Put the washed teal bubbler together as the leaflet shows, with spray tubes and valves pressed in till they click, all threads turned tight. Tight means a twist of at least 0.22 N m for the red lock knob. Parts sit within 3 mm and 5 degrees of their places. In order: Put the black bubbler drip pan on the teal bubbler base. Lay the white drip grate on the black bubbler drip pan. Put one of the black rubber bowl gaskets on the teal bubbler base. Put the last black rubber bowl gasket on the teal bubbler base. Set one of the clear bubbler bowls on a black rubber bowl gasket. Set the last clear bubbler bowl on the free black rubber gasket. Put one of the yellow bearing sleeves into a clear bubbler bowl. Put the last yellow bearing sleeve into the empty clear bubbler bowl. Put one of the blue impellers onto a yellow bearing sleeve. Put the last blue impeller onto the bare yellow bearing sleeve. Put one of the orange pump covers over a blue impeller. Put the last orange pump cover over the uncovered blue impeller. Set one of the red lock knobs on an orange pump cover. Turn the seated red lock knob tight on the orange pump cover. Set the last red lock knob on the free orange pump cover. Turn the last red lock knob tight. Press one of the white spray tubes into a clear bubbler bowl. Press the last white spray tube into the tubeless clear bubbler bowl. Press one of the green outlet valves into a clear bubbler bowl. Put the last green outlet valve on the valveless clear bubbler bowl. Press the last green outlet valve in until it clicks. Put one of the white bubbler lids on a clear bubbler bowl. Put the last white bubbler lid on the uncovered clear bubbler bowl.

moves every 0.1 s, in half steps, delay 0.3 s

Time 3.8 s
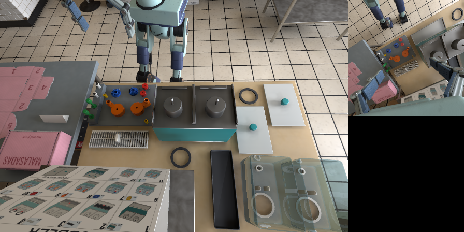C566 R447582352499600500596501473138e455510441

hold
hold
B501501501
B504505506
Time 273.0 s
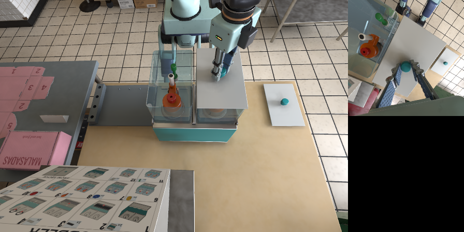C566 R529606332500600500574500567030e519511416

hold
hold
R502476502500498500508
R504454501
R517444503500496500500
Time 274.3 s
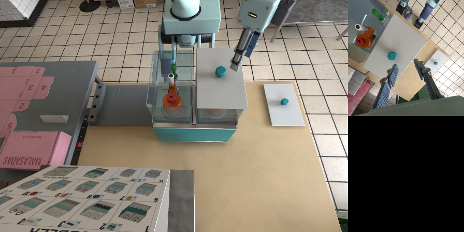C566 R545596334500600500564500577054e521511418

R578582511500482498500
R573582510500482498500
R571584508500482500500
R573584510500482500500
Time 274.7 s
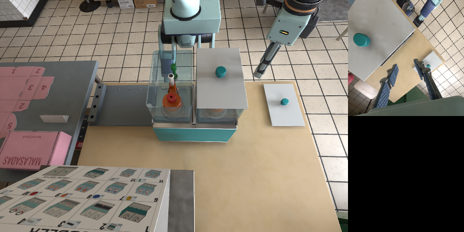C566 R564610337499600500551500586054e530514414

R573582510498482498500
R574584512498482498500
R576586512500482498500
R573584510500482498500
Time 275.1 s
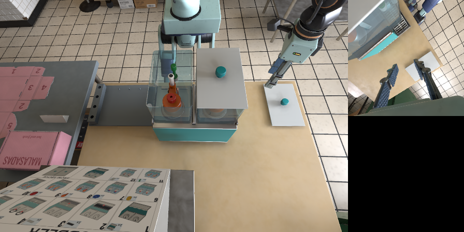C566 R580629340499600501539500592054e540521408

R574584512500482498500e557556481
R575584510498482498500
R573584510498482500500
R569580509500482500500
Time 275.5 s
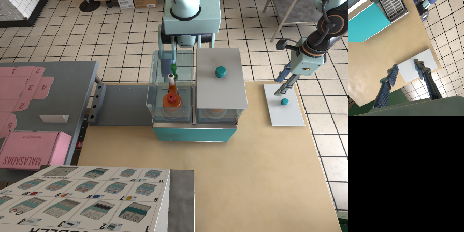C566 R597647342499600500526500597054e551532402

R567576509500484498500
R556564507500488498500
R542546506500490498500
R521522504
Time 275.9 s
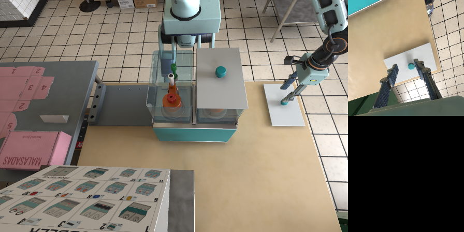C566 R613666345498600500512500599054e563547398

hold
hold
hold
R500500498
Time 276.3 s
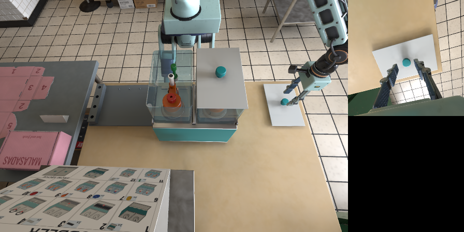C566 R622676346499600500505500600054e569557396

hold
R502510500
R504528501
R504540501
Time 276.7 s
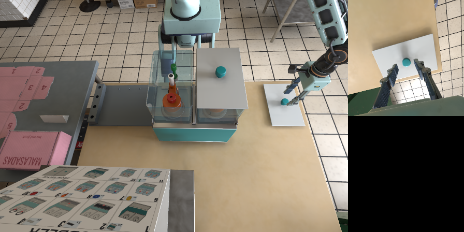C566 R622676346499600500505500600054e569557396

R502542500
R500536500500500498500
R500526500
R500516500
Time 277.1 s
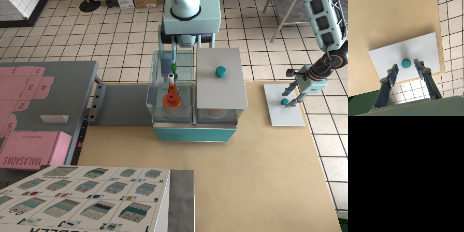C566 R623682346499600500505500600054e570560395

hold
hold
hold
hold
